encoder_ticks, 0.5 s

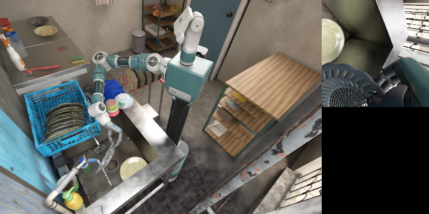R joints 45 75 -66 112 -69 48 39, 453 -194 373, 66 35 -67, -68 66 -32, 0, tips 17 43 123, 22 58 124, 6 50 126, -12 49 122, -28 52 110. Torso joints 732. Base. Camera 771 195 1251, -61 -26 -75, -48 87 9
2558,2898,1293,3321,1262,2595,2496,0,17,43,123,22,58,124,6,50,126,-12,49,122,-28,52,110,732,0,0,2048

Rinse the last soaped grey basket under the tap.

2444,2999,1361,3312,1717,2524,2297,0,10,65,112,21,47,120,6,37,118,-12,50,122,-28,52,110,732,0,0,2048
